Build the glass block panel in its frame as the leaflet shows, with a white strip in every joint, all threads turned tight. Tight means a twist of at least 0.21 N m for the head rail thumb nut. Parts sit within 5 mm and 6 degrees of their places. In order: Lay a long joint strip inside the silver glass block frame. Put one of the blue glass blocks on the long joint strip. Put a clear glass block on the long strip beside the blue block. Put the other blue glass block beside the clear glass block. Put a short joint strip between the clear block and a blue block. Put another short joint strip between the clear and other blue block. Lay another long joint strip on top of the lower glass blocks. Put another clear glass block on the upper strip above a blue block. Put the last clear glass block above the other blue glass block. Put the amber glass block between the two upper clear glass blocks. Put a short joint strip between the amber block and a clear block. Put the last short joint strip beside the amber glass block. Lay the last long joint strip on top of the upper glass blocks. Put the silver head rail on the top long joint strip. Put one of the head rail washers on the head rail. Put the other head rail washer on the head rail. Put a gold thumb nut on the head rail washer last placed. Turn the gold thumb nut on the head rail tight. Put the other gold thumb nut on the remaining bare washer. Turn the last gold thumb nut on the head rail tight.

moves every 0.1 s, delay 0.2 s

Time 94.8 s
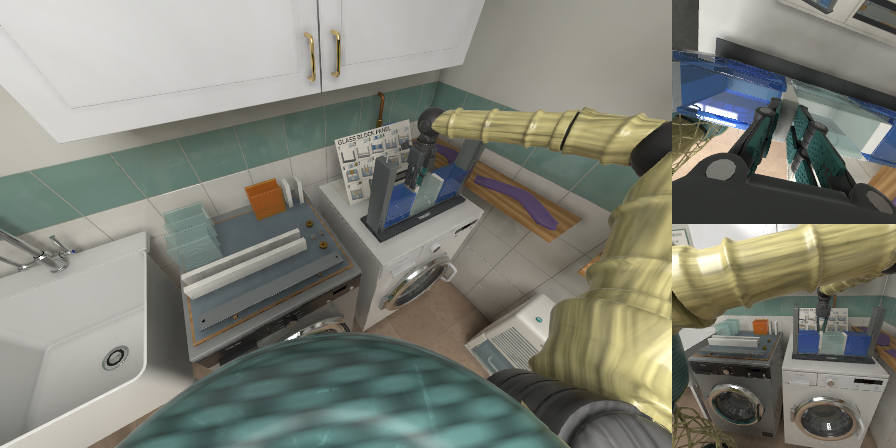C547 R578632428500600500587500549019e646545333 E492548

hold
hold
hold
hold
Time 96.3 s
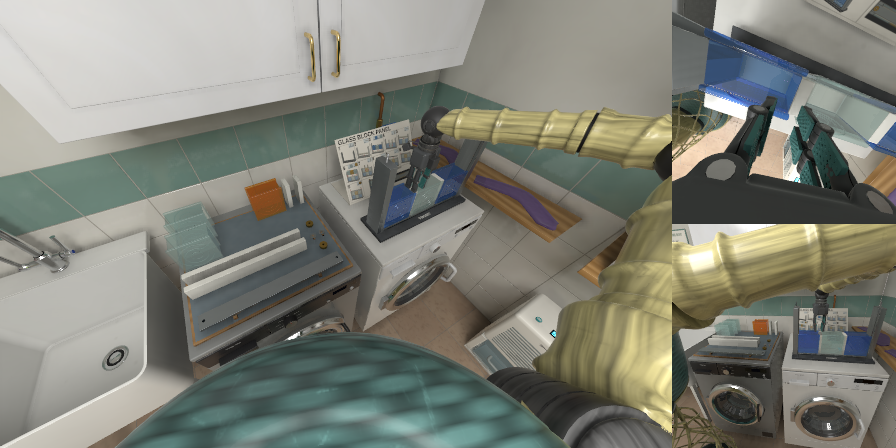C547 R577627415500600501582499558030e654544325 E492548

R484506449499485500500e515505482
R479505450499484500500e510503487
R472504454499483500500e504502495
R465502460499482500500e496498505
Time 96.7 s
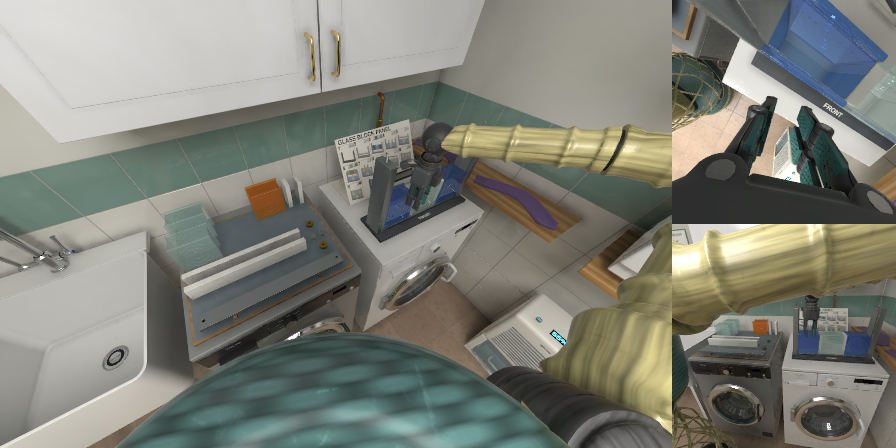C547 R571630393500600501567499575030e660545316 E492548

R457503466499482500500e488494515
R453504472499482500506e480492523
R450505479499483500500e473490530
R448506484499483500500e467490535
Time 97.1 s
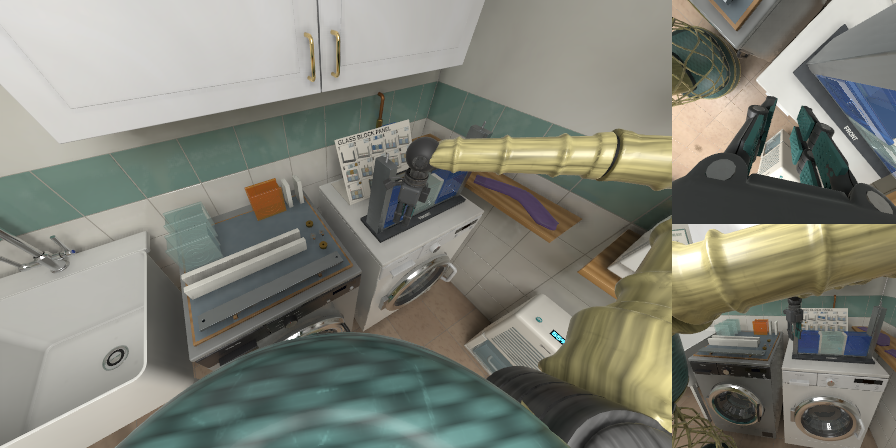C547 R554631379500600501544499590035e656543322 E492548

R446506489499482501500e462491537
R445507493499482501500e457493538
R445509497500483501500e455495537
R446509499500484501500e454497535
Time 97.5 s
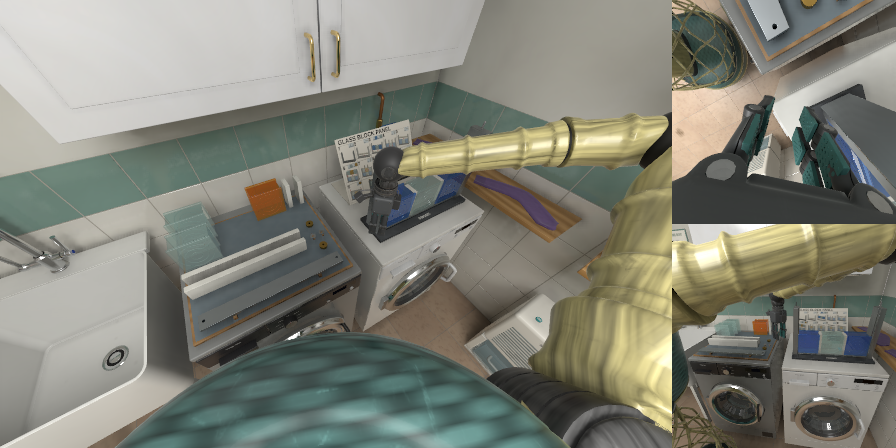C547 R531634373501600500519500598036e640539338 E492548

R446510500500483501500e451501534
R446510501500483500500e450502532
R446510501500484500500e451503529
R446510502500484501500e451505526
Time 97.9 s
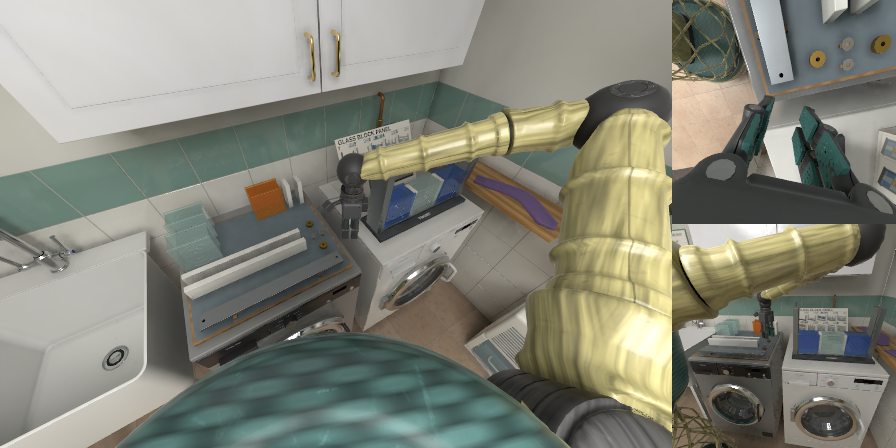C547 R508638373501600500494500600036e618539353 E492548

R446510502500483501500e450507524
R446510503501483501500e449508521
R446510503501484501500e450508518
R447510503500485501500e449511516
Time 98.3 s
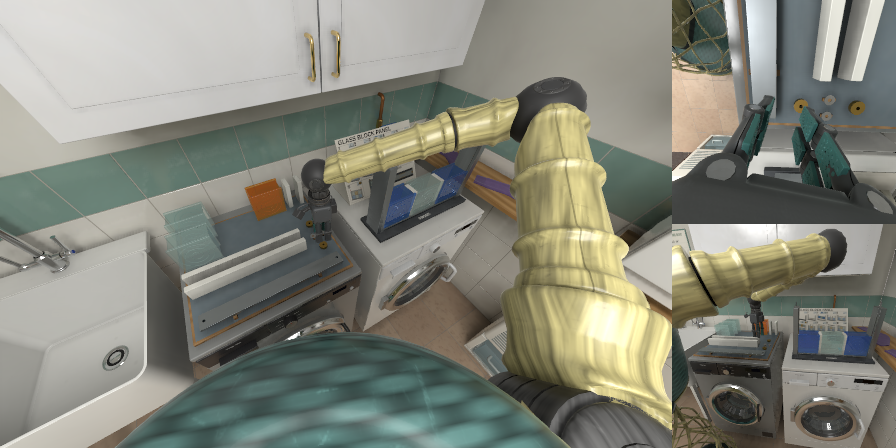C547 R485643374500600500469500595036e596541364 E492548

R452509503500489500500e454510513
R459508502501492501500e461509509
R470506502501495501500e472505505
R480503501e481503503
